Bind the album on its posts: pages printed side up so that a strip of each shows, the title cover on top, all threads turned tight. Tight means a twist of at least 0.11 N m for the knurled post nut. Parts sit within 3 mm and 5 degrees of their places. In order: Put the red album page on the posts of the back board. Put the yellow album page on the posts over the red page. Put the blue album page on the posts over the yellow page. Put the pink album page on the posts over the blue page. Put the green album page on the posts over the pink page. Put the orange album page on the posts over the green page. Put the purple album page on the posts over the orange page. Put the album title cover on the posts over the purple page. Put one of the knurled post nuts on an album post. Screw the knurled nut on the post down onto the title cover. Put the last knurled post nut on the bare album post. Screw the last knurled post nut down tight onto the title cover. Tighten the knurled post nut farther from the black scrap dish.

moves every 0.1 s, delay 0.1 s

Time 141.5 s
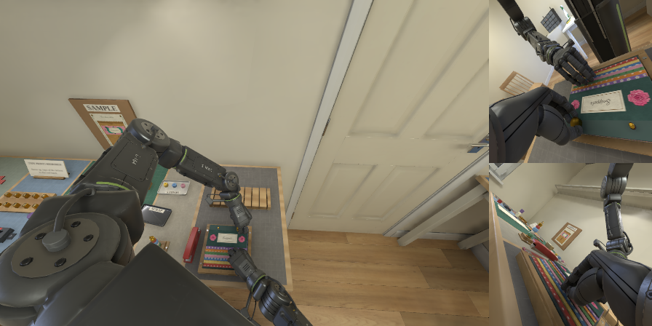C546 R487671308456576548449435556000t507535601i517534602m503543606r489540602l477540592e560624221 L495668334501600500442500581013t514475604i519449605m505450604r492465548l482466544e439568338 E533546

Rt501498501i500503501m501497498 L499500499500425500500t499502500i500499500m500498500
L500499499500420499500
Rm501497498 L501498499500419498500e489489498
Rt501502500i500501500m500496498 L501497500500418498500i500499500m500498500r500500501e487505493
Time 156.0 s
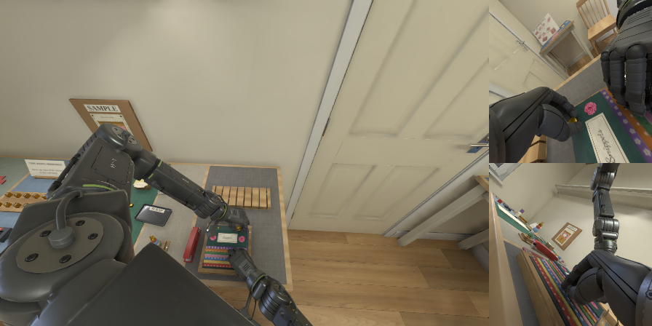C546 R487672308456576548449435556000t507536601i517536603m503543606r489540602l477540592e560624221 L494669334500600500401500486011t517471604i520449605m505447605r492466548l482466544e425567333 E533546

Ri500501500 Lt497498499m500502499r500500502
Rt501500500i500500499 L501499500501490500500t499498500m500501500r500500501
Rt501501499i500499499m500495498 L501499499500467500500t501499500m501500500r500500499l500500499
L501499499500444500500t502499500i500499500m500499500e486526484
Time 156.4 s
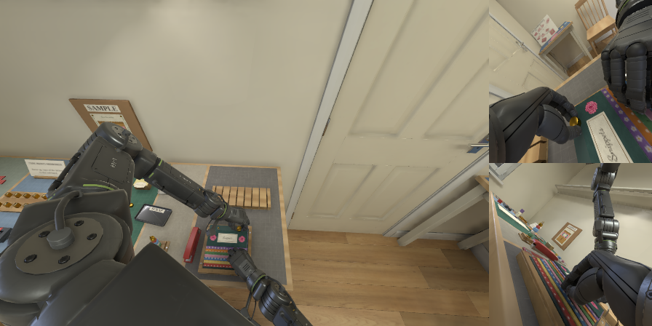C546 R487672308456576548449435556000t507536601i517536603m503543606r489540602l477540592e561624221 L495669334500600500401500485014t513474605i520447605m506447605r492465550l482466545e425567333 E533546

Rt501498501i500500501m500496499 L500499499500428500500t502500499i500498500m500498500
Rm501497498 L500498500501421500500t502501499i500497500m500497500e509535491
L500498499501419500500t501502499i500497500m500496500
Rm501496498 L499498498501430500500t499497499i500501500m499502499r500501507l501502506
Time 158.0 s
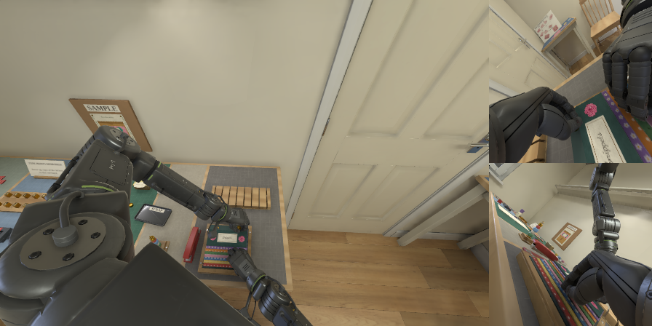C546 R487671308456576548449435556000t507536601i517536603m503543606r489540602l477540592e560624221 L495669334500600500401500484001t522464602i519452603m505449605r492466548l482466544e424568333 E533546

hold
Lt492501501i500499500m500502499r499499500
Lt493500500
Lt492503501i501498501m500499500r500501501l501501503
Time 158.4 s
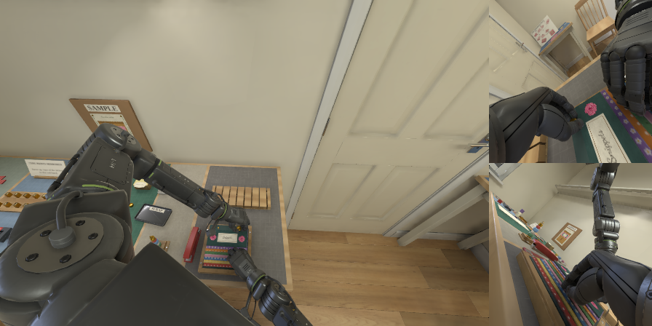C546 R487672308456576548449435556000t507536601i517537603m503543606r489540602l477540592e561624221 L495668334501600500401500487007t521468603i519449604m505448605r492464547l482465543e424567333 E533546

Rt501501500i500498500 Lt492509502i501495501m501496501r500501504l501503504
Lt491511502i501493501m501494501r500502507l501502506
Rt501498500i500499500 Lt493508500i500495500r500501506
Lt496505500m500497500l500500503
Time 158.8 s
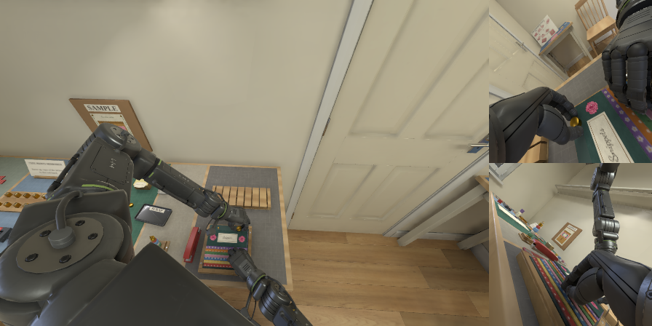C546 R487671308456576548449435556000t507536601i517536603m503543606r489540602l477540592e561624221 L495668334500600500401500487021t514477605i520443605m506443606r492466552l482467548e424567333 E533546

Rt501498501 Lt499502500r500500502
Ll500500501
Lt501499500
Rt501501500i500499499 Le497502498
Le493505495
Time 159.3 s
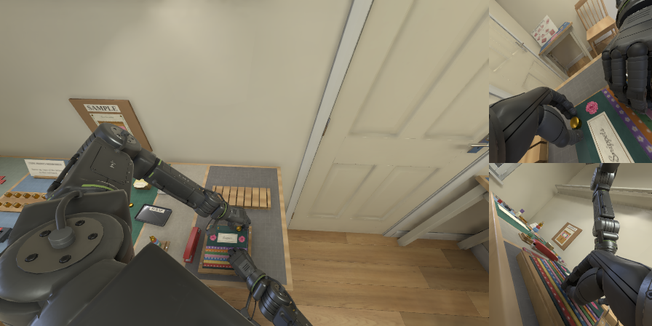C546 R487671308456576548449435556000t507536601i517536603m503543606r489540602l477540592e561624221 L495668334500600500401500487025t512480605i520442605m505442605r492466555l482467550e424567333 E533546

Le491508493
Rt501498500i500501500 Le490508492
Le490510491
Rt501498501 Le488511489
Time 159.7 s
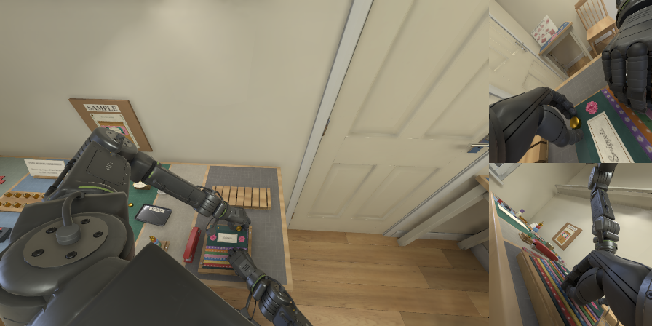C546 R487671308457576548449435556000t507536601i517536603m503543606r489540602l477540592e561624221 L495668334500600500401500487025t512480605i520442605m505442605r492466555l482467550e422569331 E533546

Le488513488
Le487513487
Rt501500500i500499500 Le488515486
Rt501502500m501495498 Le488516485
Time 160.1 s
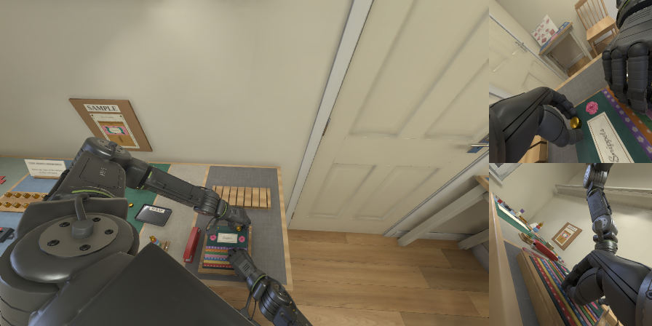C546 R487671308456576548449435556000t507536601i517536603m503543606r489540602l477540592e561624221 L495668334500600500401500487025t513480605i520442605m505442605r492466555l482467550e419573328 E533546

Le487517483
Rt501499501i500501500m500496498 Le487519481
Rt501498501m500496498 Le488520480
Le489521478
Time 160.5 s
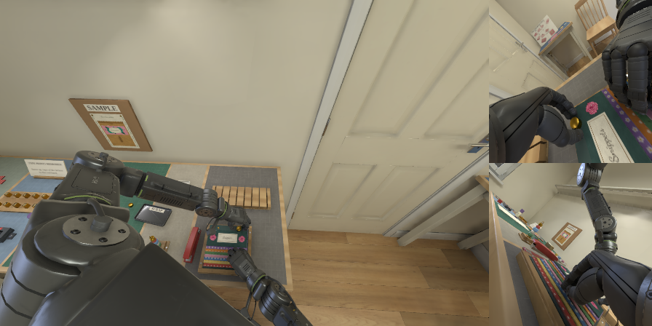C546 R487671308456576548449435556000t507536601i517536603m503543607r489540602l477540592e561624221 L495668334500600500401500487025t513480605i520442605m505442605r492466555l482467550e415578323 E533546

Le490523476
Rt501501500i500498500m501495498 Le491525474
L500499499501500500500e492527471
Rt501498500i500499500m500496498 L500497499t500502500i500497500m500498500e493524474
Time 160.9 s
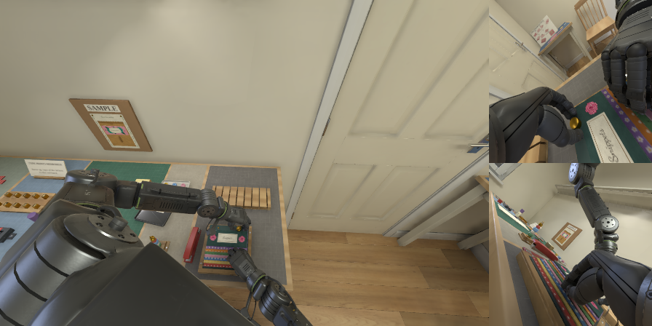C546 R487672308457576548449435556000t508536601i517536603m503543607r489540602l477540592e561624221 L495669334500600499401500488025t513480605i520442605m505442605r492466555l482467550e412585316 E533546

Rm500496498 L499493500e494514482
L499487500t500502500i500498500
Rt501499501i500501500 L500480500
Rt501499501 L494478501500497500500
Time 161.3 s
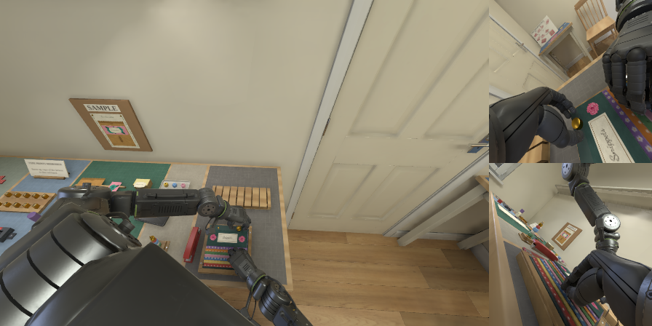C546 R487671308456576548449435556000t507535601i517535603m503543606r489540602l477540592e561624221 L495666334500600500401500488029t512481605i520439605m505440606r492466555l482467550e410590309 E533546

Rt501500501i500501500 L479481504500491500500
Rt501502500i499500500m501495498 L462487508500484500500
Ri500501500 L447490512500478500500
L439491514500475500500
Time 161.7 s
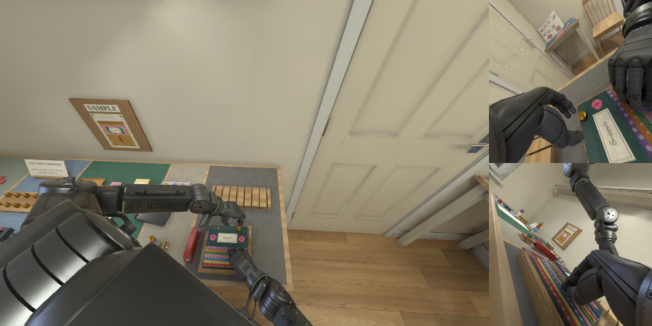C546 R487671308456576548449435556000t507536601i517534603m503543607r489540602l477540592e561624221 L487661336500600500403500477029t512482605i520439605m505440606r492466555l482467550e405584309 E533546

Rt501498501i501502501m500496498 L437492514500474500500
L437493514500474500500
L442495512500476500500
Rt501501499i500499499 L447496511500478500500
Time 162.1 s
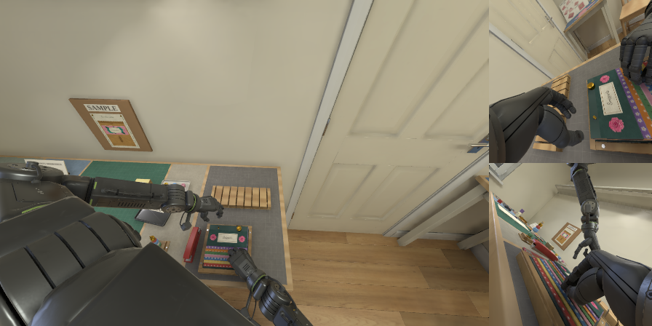C546 R487671308456576548449435556000t507536601i517536603m503543607r489540602l477540592e561624221 L468659341500600500413500451029t512482605i520439605m505440606r492466555l482467550e396569306 E533546

L451498510500479500500
Rt501498501i500501500 L446498512500477500500e481496464
L434499515501473501500e478510445
L422499518501469501500e479519433
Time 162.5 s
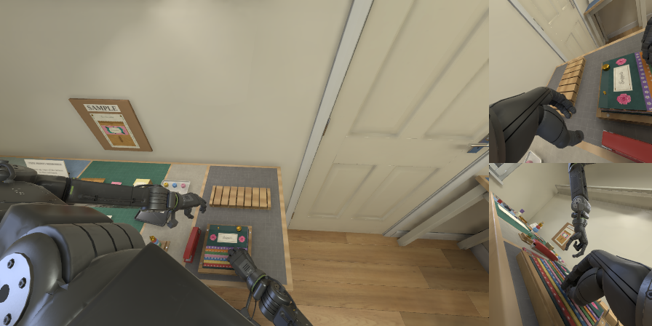C546 R487671308456576548449435556000t507536601i517535603m503543607r489540602l477540592e561624221 L452658344501600499427501432029t512482605i520439605m505440606r492466555l482467550e391562301 E533546

Rt501500500i499500500 L415499518500466501500e484523433
Rt501501500i500499500m501495498 L413500518500465501500e490522441
L413501518500464501500
Rt501498501i501500500m500496498 L414503518500464501500
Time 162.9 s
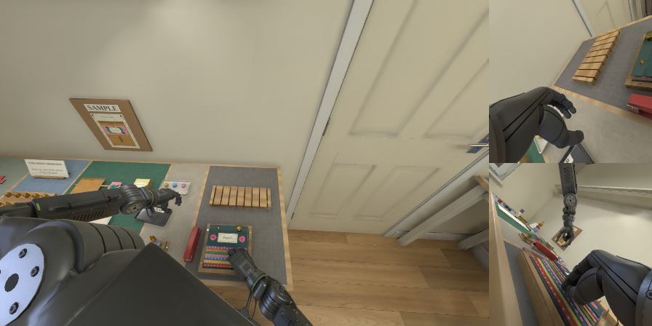C546 R487671308457576548449435556000t507536601i517536603m503543607r489540602l477540592e561624221 L427658351501600500454500411029t512482605i520439605m505440606r492466555l482467550e386567282 E533546

L415506518500465501500
Ri500501500 L418511517500466501500
Rt501500500i499500500 L422516516500467501500
Rt501501500i499499500m501495498 L429520515500469501500
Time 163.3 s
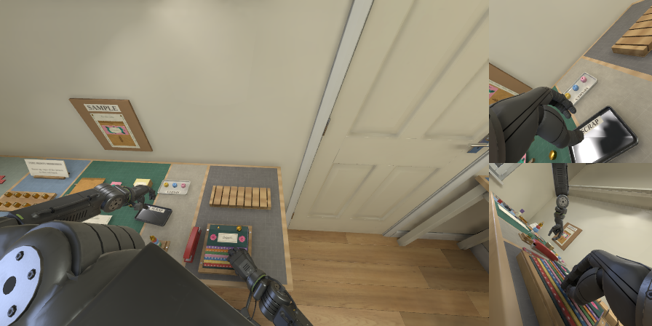C546 R487671308456576548449435556000t507536601i517536603m503543607r489540602l477540592e561624221 L401660357501600500490500401029t512482605i520439605m505440606r492466555l482467550e386571275 E533546

L437522514500473500500
Rt501499501i501500500m501496498 L445523512500476500500
Ri501500500 L453521510500480500500
L463517507500484501500
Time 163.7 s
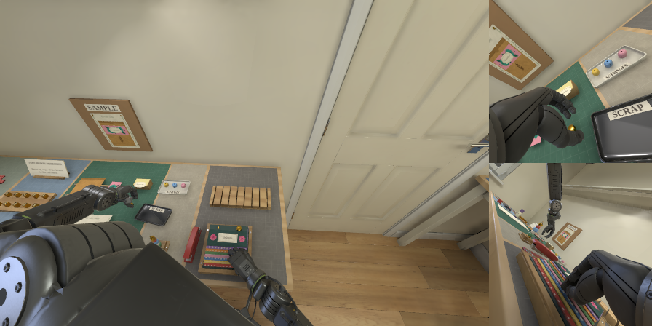C546 R487671308457576548449435556000t507536601i517535603m503543607r489540602l477540592e561624221 L381666361501600500518500402029t512482605i520439605m505440606r492466555l482467550e388578277 E533546

Rt501501499i500500499m500495497 L477511504
hold
L497502500500498501500
Rt501499501i500503501m501496498
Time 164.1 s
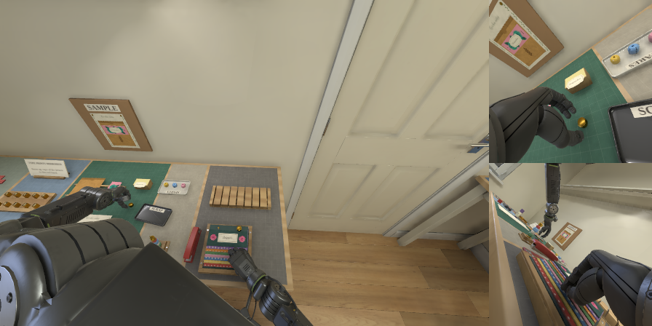C546 R487671308457576548449435556000t507536601i517533602m503543606r489540602l477540592e561624221 L374670363500600500529500404029t512482605i520439605m505440606r492466555l482467550e391582281 E533546

Rt501499501i500503501
hold
Rt501502500i500501500m500495498 L501503501
L500511506
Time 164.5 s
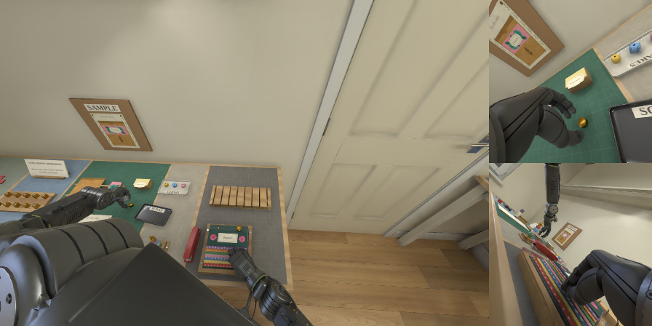C546 R487671308457576548449435556000t507536601i517534602m503543606r489540602l477540592e561624221 L374670363500600500529500404029t512482605i520439605m505440606r492466555l482467550e391582281 E533546

L500518509
Rt501498501i500503501m501496498 L499520507
L500517504
Rt501499500i500502501 L500512501
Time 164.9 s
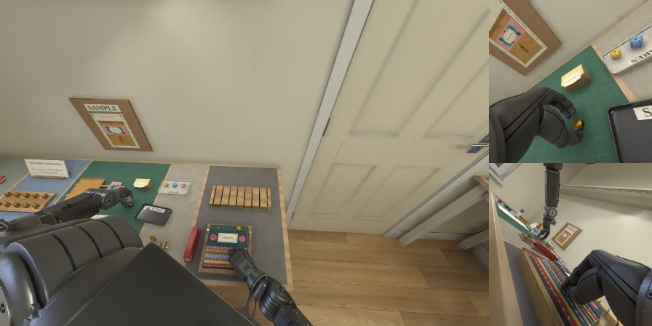C546 R487671308457576548449435556000t507536601i517534602m503543607r489540602l477540592e561624221 L373675365500600500529500404029t512482605i520439605m505440606r492466555l482467550e394585285 E533546

Rt501501499i500501500 L501507500t500494500i500504500m500506500
L500504499
Rt501498500i501502500 L501501499t500494500i500505500m500506500
Rt501498501 Lt500495500i500505500m500506500
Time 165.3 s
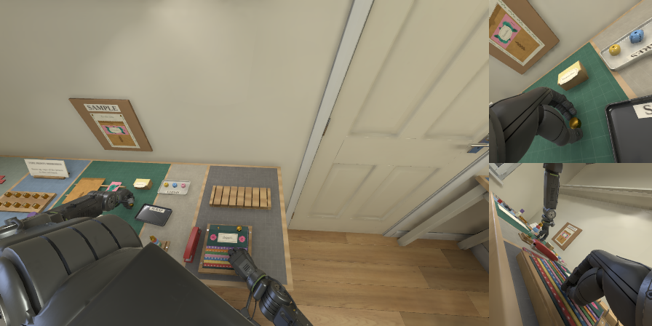C546 R487671308457576548449435556000t507536601i517533602m504543607r489540602l477540592e561624221 L373678365500600500529500404021t512478605i520443605m505444606r492466555l482467550e396587287 E533546

Lt500495500i500505500m500506500
Rt501499501 Lt500495500i500505500m500506500
Rt501502500i500501501m500495498 Lt500499499i500505500m500501499
Lt500499499i500505500
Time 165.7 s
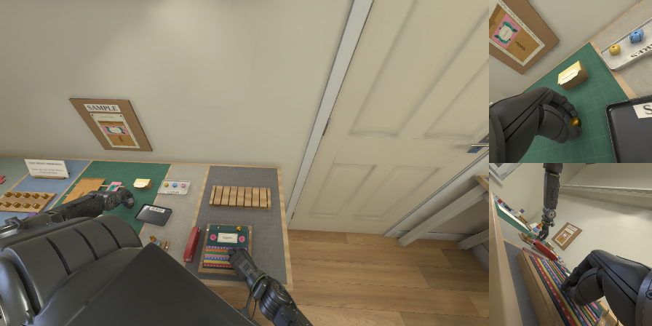C546 R487671308456576548449435556000t507535601i517533602m504543607r489540602l477540592e561624221 L373678365500600500529500404014t513475605i520448605m505449606r492466555l482467550e395587287 E533546

hold
Rt501498501i500502501m500496498 Lt500492499i500501499m500505499
Lt501487497i499502498m500507498r500500498l500500498
Lt502484496i499504498m499508498
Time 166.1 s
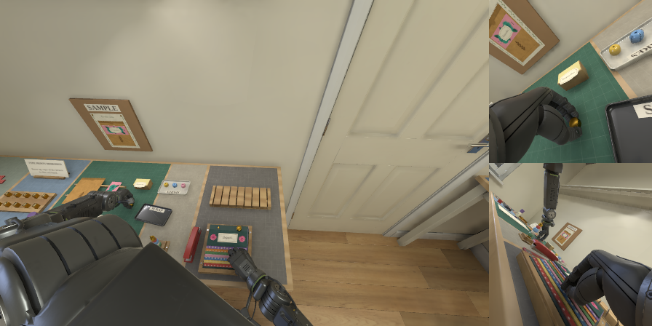C546 R487671308456576548449435556000t507536601i517535603m503543607r489540602l477540592e561624221 L373678365500600500529500404013t512475605i520450605m506449605r492466555l482467550e396587287 E533546

L501498499i499505498r500500497l501500498
Rt501500501i500500499 L501494500t501486496m499508497l501500498
Rt501502499i500499499 L503488499r500500498
Rm501495498 L508478497500501500500t500487496r500500498l500500498
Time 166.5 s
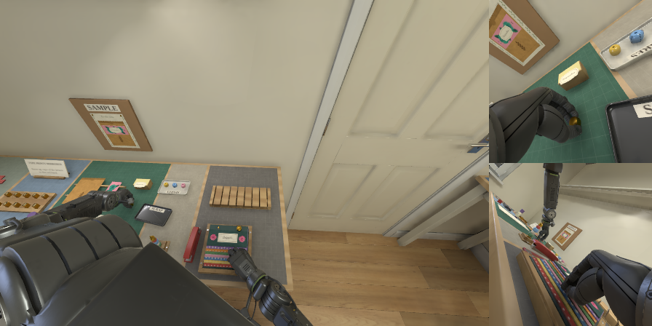C546 R487671308456576548449435556000t507536601i517535602m503543607r489540602l477540592e561624221 L373677365500600500529500404011t513473605i520450605m505450606r492466552l483467547e395587287 E533546

Rt501498501i500501501m501496498 L519471493500502500500
Rt501498501 L535467489500504500500r500500498l500500498
L550466484500506500500
L562468481500508500500r500500498l500499498
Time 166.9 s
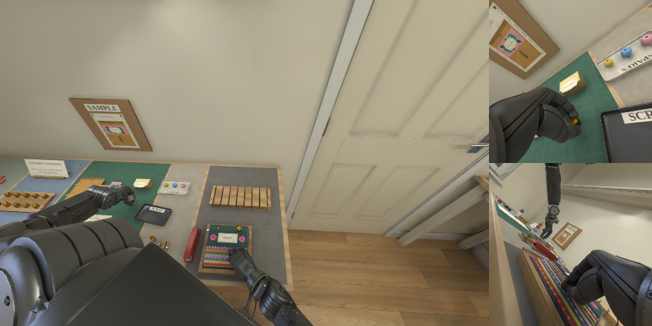C546 R487671308456576548449435556000t507536601i517536603m503543607r489540602l477540592e561624221 L380669363500600500527499404011t513473605i520450605m505449606r492467550l482467546e392584281 E533546

L571472478501509500500
L578479476501510500500
L582486475501510500500r500499499l500499499
L584492474500510499500
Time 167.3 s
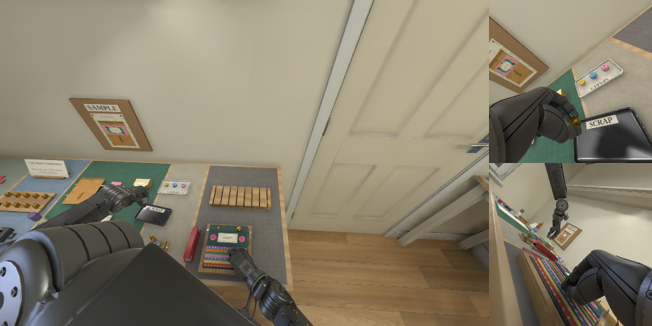C546 R487671308456576548449435556000t507536601i517535603m503543607r489540602l477540592e561624221 L401661357499600500518500402011t513473605i520450605m505449606r492467549l482466544e391585268 E533546

L585496474500510499500
L586498474500511499500
L587499474500511499500m500508496r500499499l500499499e520526493
L587500474499511499500
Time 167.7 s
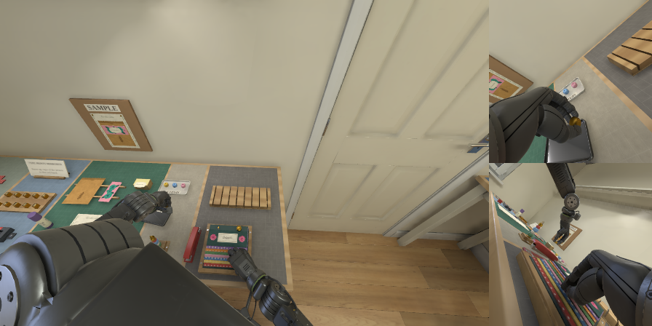C546 R487671308457576548449435556000t507536601i517535603m503543607r489540602l477540592e561624221 L426660349499600500507501400011t513473605i520450605m505449606r492466548l482465543e396593261 E533546

L585502474499511499500
L581504475500510499500
L576505477500510499500
L569506479500509499500
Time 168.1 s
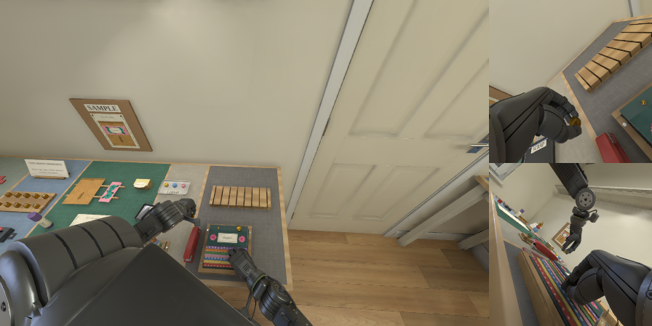C546 R487671308457576548449435556000t507536601i517535603m503543607r489540602l477540592e561624221 L452661342499600500497500400011t513473605i520450605m505450606r492465547l482465543e403602260 E533546

L561506482500508499500e527524504
L552506484500507499500e525520504
L540505487e520515503
L526503492
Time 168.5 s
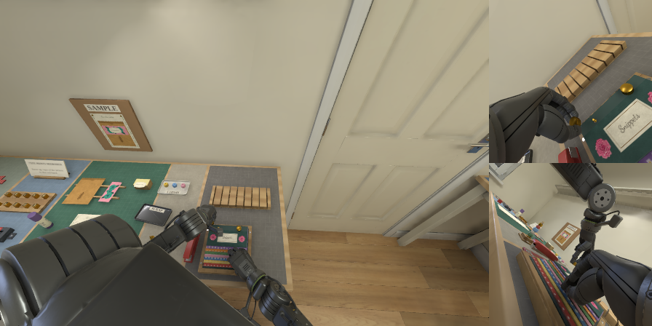C546 R487671308456576548449435556000t507536601i517535603m503543607r489540602l477540592e561624221 L470663337500600500488500401011t513473605i520450605m505450606r492465547l482465543e412610261 E533546

hold
hold
hold
hold
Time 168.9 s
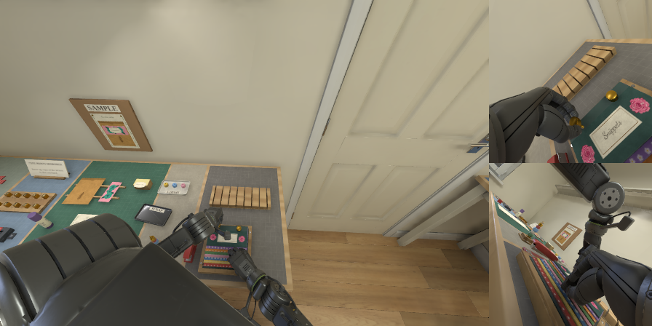C546 R487671308456576548449435556000t507536601i517535603m503543607r489540602l477540592e561624221 L475664335500600500487500401011t513473605i520450605m505450606r492465547l482465543e416613261 E533546

L500503498
L500506498500501500500
Rm500497498
hold
L500501499
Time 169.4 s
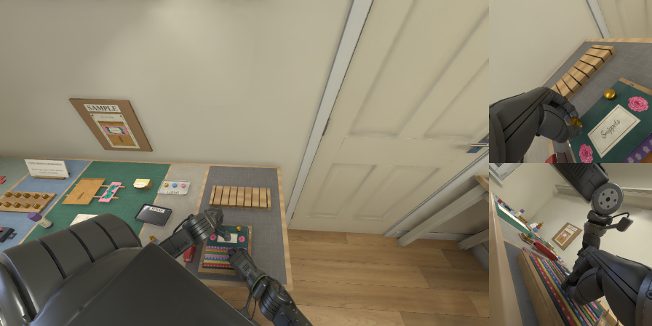C546 R487671308456576548449435556000t507536601i517535603m503543607r489540602l477540592e561624221 L475665335500600500486500401011t513473605i520450605m505450606r492465547l482465543e416613261 E533546

Rt501501499i500499499m500496498
Ri500502500m500497498r500501500l500504500 L500500499
Rt501498500i500501500r501500500l500500499
Rt501498501m501496499r501500500
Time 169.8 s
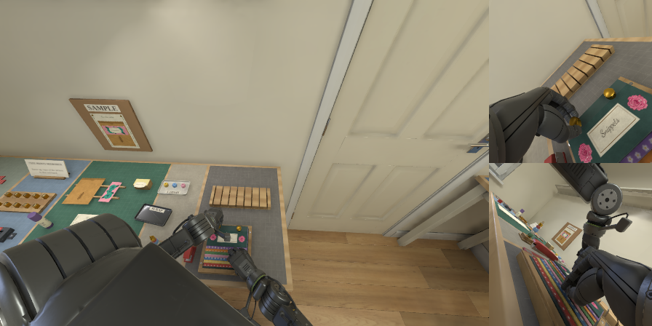C546 R487672308457576548449435556000t507536601i517535602m503543606r489541602l477541592e561624221 L475665335500600500486500401011t513473605i520450605m505450606r492465547l482465543e416613261 E533546

Rm501496499r500501500l500499500 L500501499
L500502499
L500504499
Rm500496498 L500504499
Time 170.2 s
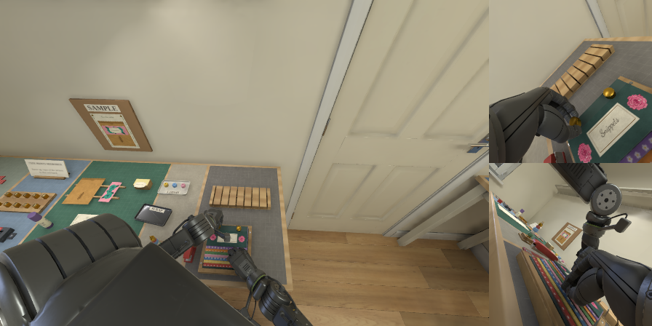C546 R487671308457576548449435556000t507536601i517535603m503543607r490541602l477540592e561624221 L475666335500600500486500401011t513473605i520450605m505450606r492465547l482465543e416613261 E533546

L500505499
L500504499
L500505499
L500505499
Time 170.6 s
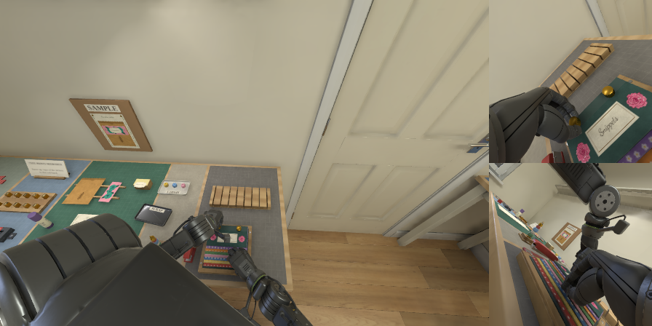C546 R487671308456576548449435556000t507536601i517535603m503543607r490542602l477540592e561624221 L475667335500600500486500401010t513473605i520450605m505450605r492465547l482465543e416613261 E533546

hold
hold
hold
L500500500t500487496m500506499r499499500
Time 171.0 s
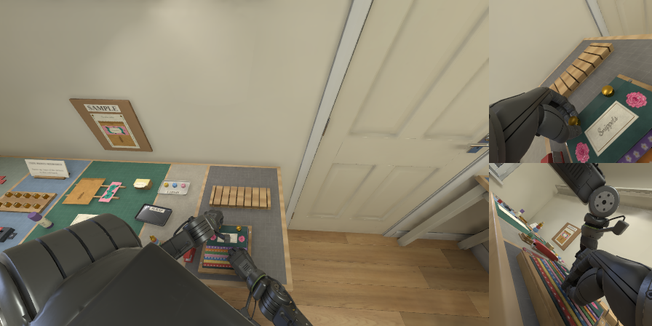C546 R487672308456576548449435556000t507536601i517535603m503543607r490542602l477540592e561624222 L475668335500600501486501401010t513473605i520450605m505451605r492465547l482465543e416613261 E533546

L500496500
L500496500
Rt502500500i500499500 L500497499
Rt502502500m501495498 Li498506498m500507496
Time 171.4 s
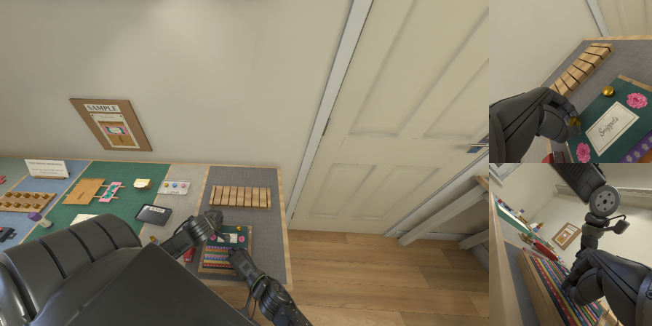C546 R487671308456576548449435556000t507536601i517535603m503543607r490542602l477540592e561624221 L475667335500600500486500401010t512473605i520450605m505450606r491464547l481464542e416613261 E533546

Rt502499501i500501500m501496498 L500498499
hold
hold
hold
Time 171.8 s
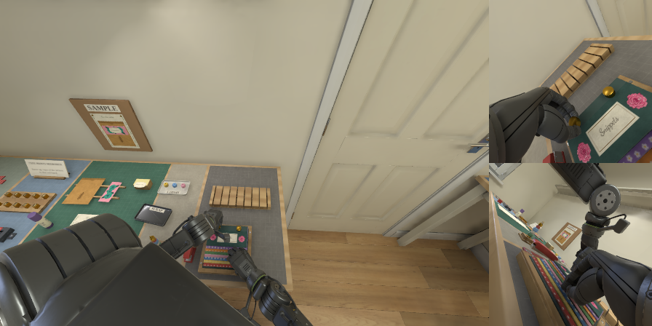C546 R487671308456576548449435556000t508536601i517536602m503543607r490542602l477540592e561624221 L474666335500600500486500401010t512473605i520450605m505450606r491464547l481464542e416613261 E533546

L500500501
L500501501
L501503500
Rt501498501 L501504500
L501505499
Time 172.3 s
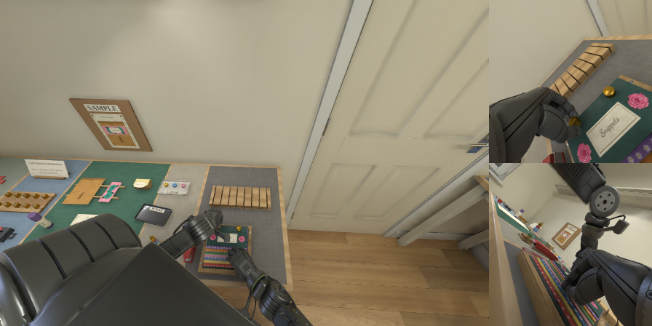C546 R487671308457576548449435556000t508536601i517536602m503543607r490542602l477540592e561624221 L475667335500600500486500401010t512473605i520450605m505450606r491464547l481464542e416613261 E533546

L500504499
L500504499
hold
hold
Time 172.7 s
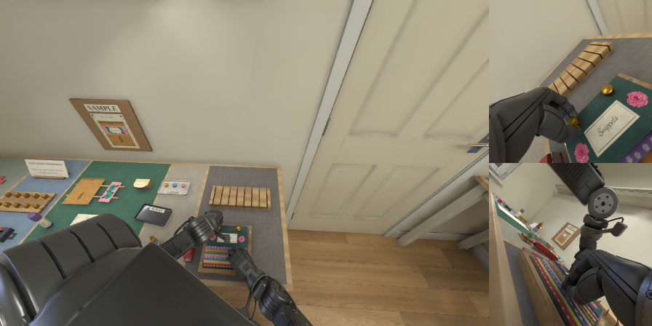C546 R487671308457576548449435556000t508536601i517536602m503543607r490542602l477540592e561624221 L475669335500600500486500401010t512473605i520450605m505450605r491464547l481464542e416613261 E533546

hold
Ri501501501 L500500500500521500500t502487496
L501499500500543500500
L501499499500562500500
L502499499499569500500
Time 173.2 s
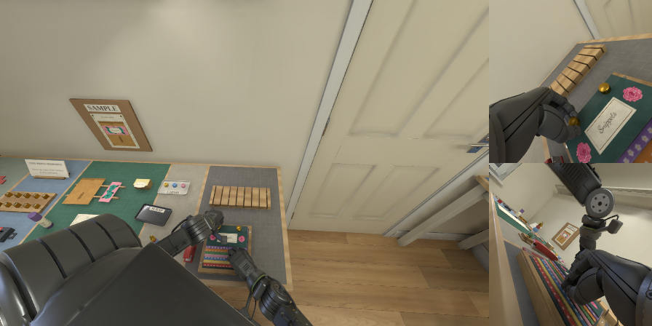C546 R487671308456576548449435556000t508536601i518536603m503543607r490542602l477540592e560624222 L475669336500600501470500405010t512473605i519450605m505450605r491464547l481464542e411610266 E533546

Rt501501499i499499499m500495497 L501499498499566499500
Rm500495498 L499499498499559500500t504486496i500503499
Rt501498500i500501500m500496498 L496499500500553500500e504437581
Rt501498501i500501501 L493499503500548501500e512454561
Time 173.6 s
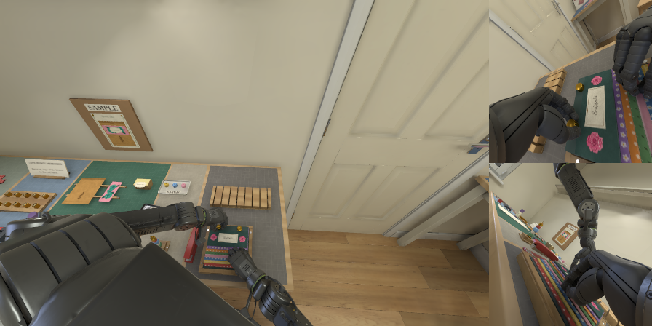C546 R487672308457576548449435556000t507536601i517535602m503543606r490542602l477540592e562624221 L477669334500600500415500448009t512475605i519455603m505450605r491464547l481464542e399588295 E533546

L493499506501544500500t501486496
Rm501496498 L495498505501544500500t498489496
L498498503500551499500t494491497i500502500
L500498503499560498500t492493498i499504499
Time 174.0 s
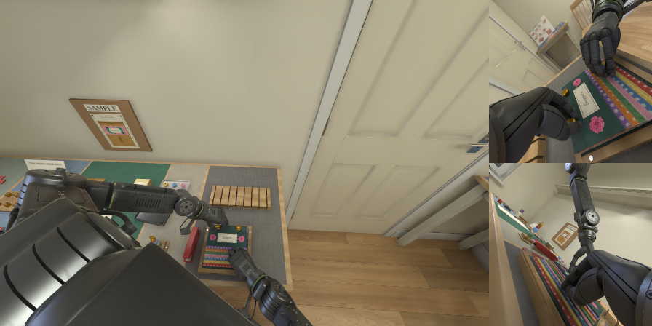C546 R487671308456576548449435556000t507536601i517536603m503543606r490542602l477540592e560624221 L474669335498600500400498495005t519469604i520452604m506449605r491464547l481464542e401577310 E533546

L501498502499568498500
L501498502499571498500t490494497e535526519
L501498503499556499500
L502498503499535499500
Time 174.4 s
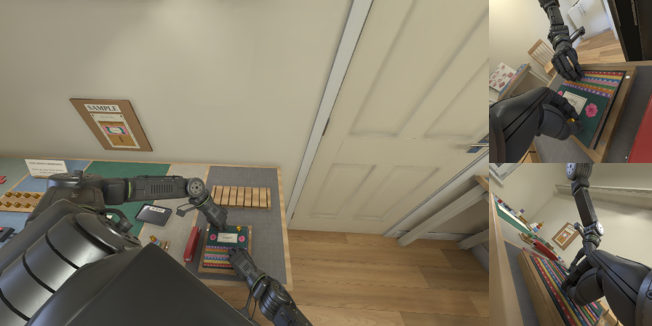C546 R487671308457576548449435556000t507536601i517536603m503543606r490542602l477540592e561624222 L474669335499600501418499557005t518469604i519453604m506449605r491464547l481464542e409584314 E533546

Rt502501500i500498499m500496498
hold
Rt501499500i500500499
Rt501498501i500501501 L503498502501501500500
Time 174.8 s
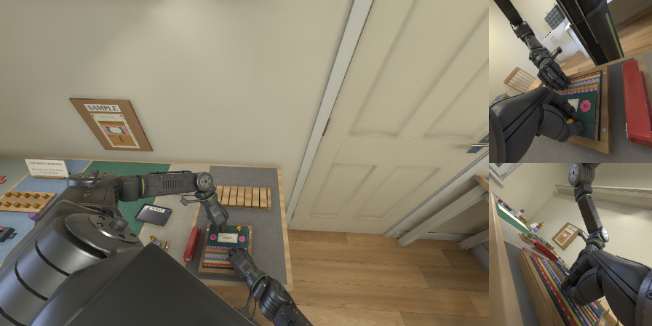C546 R487671308457576548449435556000t507536601i517535603m503542606r490542602l477540592e561624221 L474669335500600499439501579006t517470604i519453604m506449606r491464547l481464542e414586317 E533546

Rm500497499
hold
L503498502501499500500t493493498
L503498502501482500500t497497499i500501499m500503499
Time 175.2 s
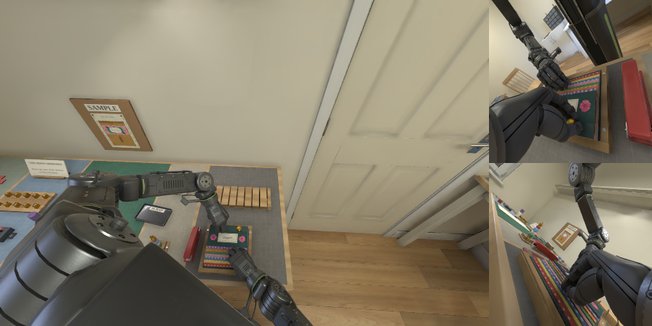C546 R487671308457576548449435556000t507535601i517536603m503542606r490542602l477540592e561624221 L474669335500600500440500580006t517470604i519453604m506449606r491464547l481464542e414586317 E533546

L503496502501461500500t500501500i500499500m500499500
Rt502501500i500498499m501496498 L503496502500442500500e471475487
Rt501499500i500500499 L502497502500433500500t500501500i500498500m500499500
Rt501500500 L501498501500436500500t499501500i500498500m500499500
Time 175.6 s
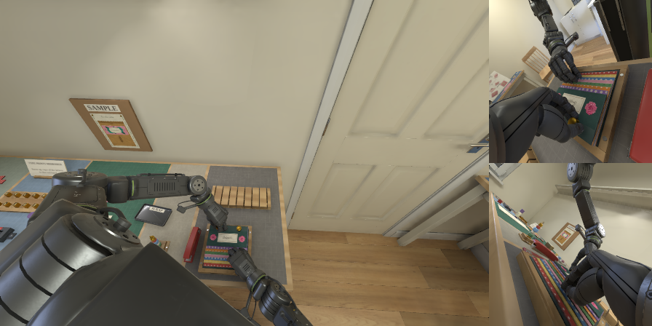C546 R487671308456576548449435556000t508536601i517535603m503543606r490542602l477540592e561624221 L474668335499600500414499550011t517473604i520451605m506446606r491464547l481464542e409583314 E533546

Rt501498500i500501500 L501498501500444499500t499504500i499497500m500496500
Rt501498501 L501498500500452498500m500496499
L503498498500456498500t500502500i499499499e487498485
Rt501499501 L504498497500457498500i499501499m500499500
